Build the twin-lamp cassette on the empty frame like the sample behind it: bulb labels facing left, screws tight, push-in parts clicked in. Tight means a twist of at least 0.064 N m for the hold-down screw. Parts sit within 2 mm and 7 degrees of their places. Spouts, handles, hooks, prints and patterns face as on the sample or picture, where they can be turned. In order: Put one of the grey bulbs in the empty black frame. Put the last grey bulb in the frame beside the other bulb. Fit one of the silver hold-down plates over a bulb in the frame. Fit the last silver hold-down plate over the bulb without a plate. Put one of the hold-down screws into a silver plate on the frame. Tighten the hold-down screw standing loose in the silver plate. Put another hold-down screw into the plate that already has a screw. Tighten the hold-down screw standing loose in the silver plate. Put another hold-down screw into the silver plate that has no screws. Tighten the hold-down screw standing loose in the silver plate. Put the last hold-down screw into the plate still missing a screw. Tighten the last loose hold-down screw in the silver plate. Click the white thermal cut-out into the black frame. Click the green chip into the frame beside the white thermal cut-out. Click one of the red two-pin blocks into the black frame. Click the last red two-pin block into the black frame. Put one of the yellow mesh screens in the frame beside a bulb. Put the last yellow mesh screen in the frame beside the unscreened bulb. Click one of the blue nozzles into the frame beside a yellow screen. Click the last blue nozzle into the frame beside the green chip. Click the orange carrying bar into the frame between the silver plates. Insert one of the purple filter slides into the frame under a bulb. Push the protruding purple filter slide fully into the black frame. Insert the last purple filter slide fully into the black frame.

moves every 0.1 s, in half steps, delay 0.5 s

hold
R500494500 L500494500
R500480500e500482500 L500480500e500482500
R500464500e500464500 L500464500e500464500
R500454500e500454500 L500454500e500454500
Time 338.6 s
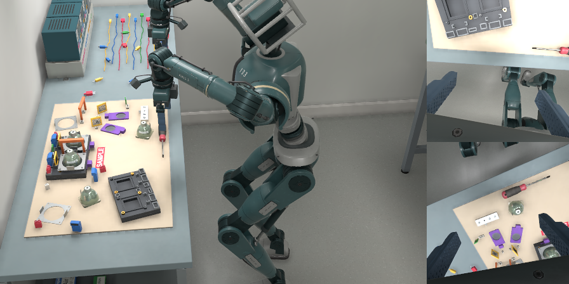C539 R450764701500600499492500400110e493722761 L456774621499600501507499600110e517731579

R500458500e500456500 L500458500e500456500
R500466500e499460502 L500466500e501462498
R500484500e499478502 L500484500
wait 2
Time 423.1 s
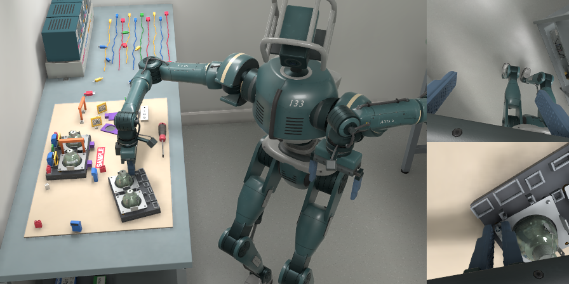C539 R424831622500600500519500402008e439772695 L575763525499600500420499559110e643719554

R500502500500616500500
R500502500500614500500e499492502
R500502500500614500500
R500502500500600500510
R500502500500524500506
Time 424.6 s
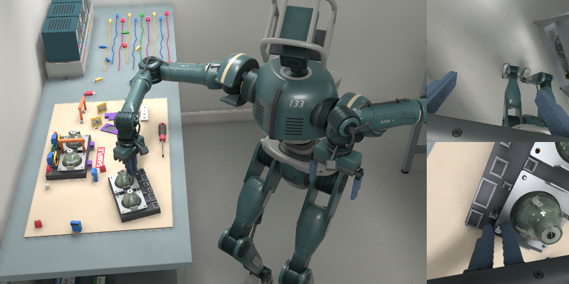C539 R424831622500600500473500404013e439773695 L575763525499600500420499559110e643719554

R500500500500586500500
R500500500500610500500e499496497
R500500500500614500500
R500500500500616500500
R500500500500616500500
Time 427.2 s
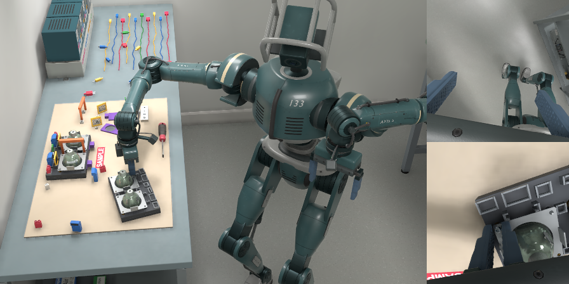C539 R424831622500600500524500403008e439772695 L575763525499600500420499559110e643719554

R500500500500614500500
R500500500500616500500
R500500500500614500500
R500500500500616500500
R500500500500600500510e499492502
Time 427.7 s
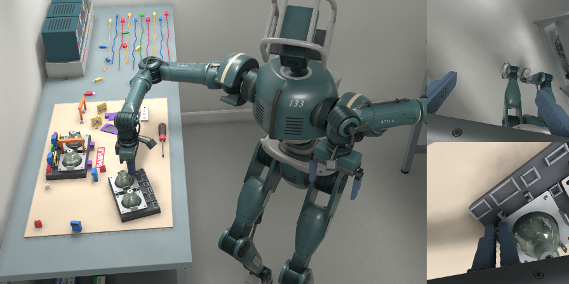C539 R424831622500600500464500407007e439773695 L575763525499600500420499559110e643719554

R500500500500524500505
R500500500500442500500
R500500500500396500500
R500500500500386500500
R500500500500384500500
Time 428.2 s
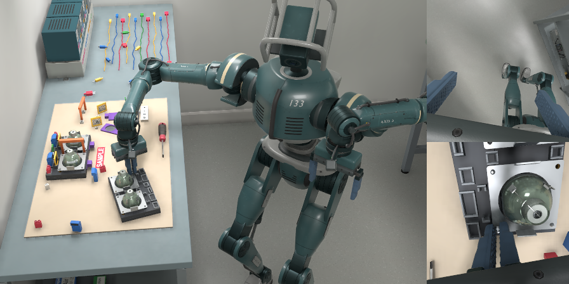C539 R424832622500600500405500469009e439773695 L575763525499600500420499559110e643719554

R500500500500384500500
R500500500500384500500
R500500500500392500488
R500500500500432500500
R500500500500480500500
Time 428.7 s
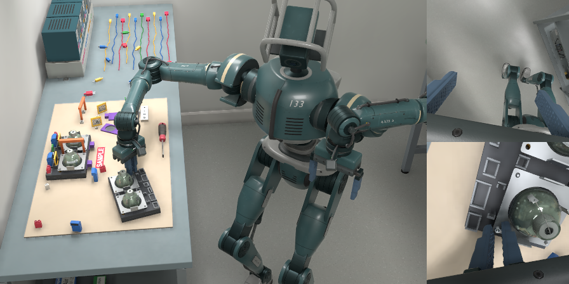C539 R424832622500600500463500407012e439772695 L575763525499600500420499559110e643719554

R500500500500540500500
R500500500500586500500
R500502500500610500500
R500502500500616500500e500496500
R500502500500614500500
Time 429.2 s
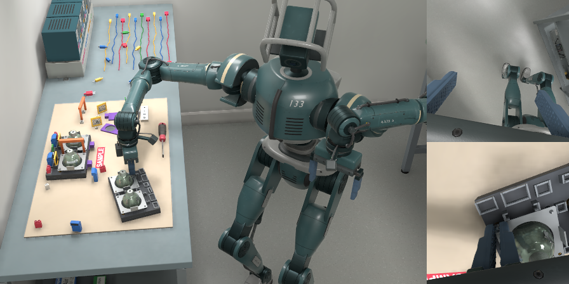C539 R424831622500600500522500403007e439773695 L575763525499600500420499559110e643719554

R500500500500616500500
R500500500500616500500
R500500500500600500510
R500500500500524500506
R500502500500442500500
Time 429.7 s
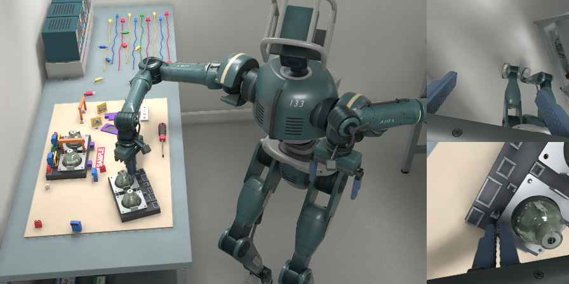C539 R424831622500600500430500428007e439772695 L575763525499600500420499559110e643718554

R500502500500396500500
R500500500500386500500
R500500500500384500500e498490499
R500500500500384500500
R499498502500384500500
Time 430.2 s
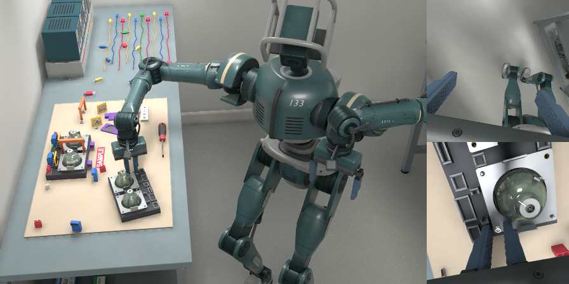C539 R424832622500600500411500454013e439773695 L575763525499600500420499559110e643719554

R500500500500392500487
R500500500500430500500
R500500500500480500500
R500500500500540500500
R500500500500588500500
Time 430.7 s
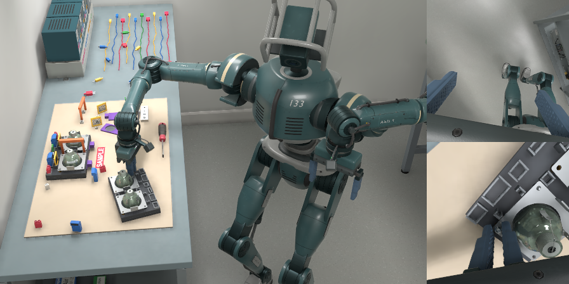C539 R424832622500600500493500400013e439772695 L575763525499600500420499559110e643719554

R500500500500610500500
R500500500500614500500
R500500500500614500500
R500500500500616500500
R500500500500616500500
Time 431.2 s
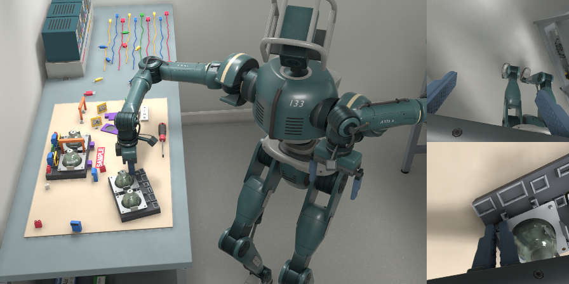C539 R424832622499600500483500401007e439772695 L575763525499600500420499559110e643719554

R500500500500600500510
R500500500500524500505
R500500500500442500500
R500500500500394500500e499490502
R500500500500386500500
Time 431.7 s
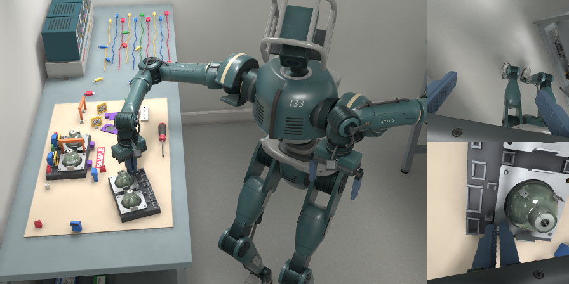C539 R424832622500600500411500453007e439773695 L575763525499600500420499559110e643719554

R500498500500384500500
R500500500500386500500
R500500500500384500500
R500500500501392498488
R500500500501430498500
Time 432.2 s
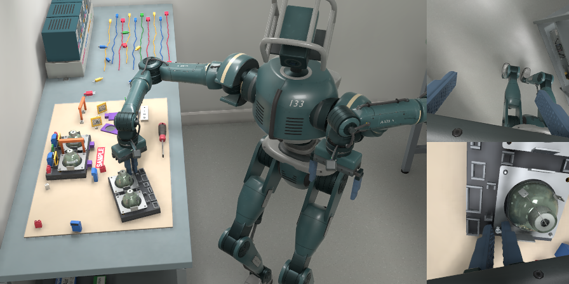C539 R424832622500600500437500422012e439772695 L575763525499600500420499559110e643719554

R500500500500480500500
R500500500500540500500
R500500500500588500500
R500500500500610500500
R500500500500614500500
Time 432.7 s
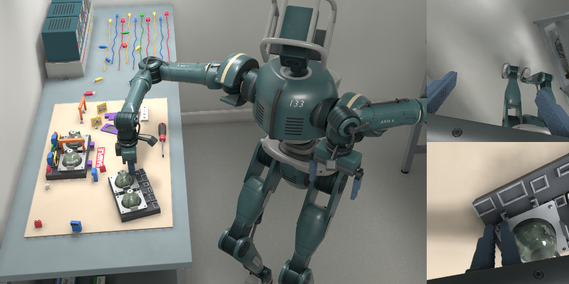C539 R424832622500600500522500402008e439772695 L575763525499600500420499559110e643719554

R500500500500616500500
R500500500500616500500e500496500
R500500500500614500500
R500500500500600500510
R500500500502524501506
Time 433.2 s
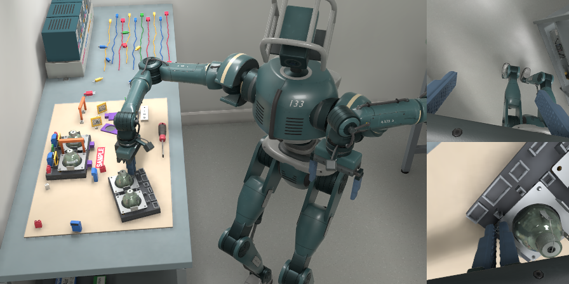C539 R424832622500600500455500411007e439773695 L575763525499600500420499559110e643719554

R500500500500440500500
R500502500500394500500
R500500500500386500500
R500500500500386500500
R500500500500386500500
